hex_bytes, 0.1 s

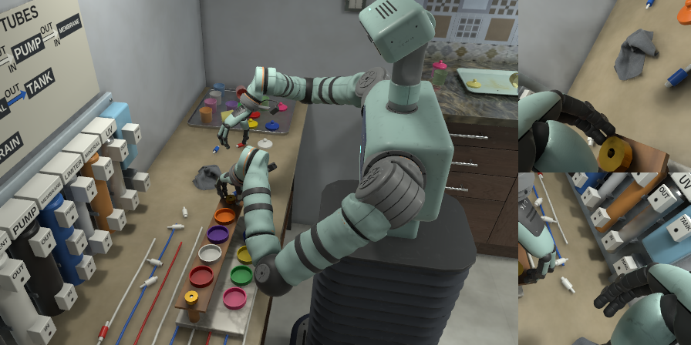R -70 654 1050, 0 100 0, -94 0 -34, 40, tips 13 13 104, 20 65 106, 5 66 105. L -83 768 931, -2 100 0, 75 2 -66, 40, tips 13 -13 105, 20 -66 106, 6 -66 106. Base. Camera 1727, 0 59 81, 100 0 0

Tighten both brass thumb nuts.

81180D80A80080179C8088008008008008008008008008007FE8007B78008008007FD800800800800800800800800800800800800
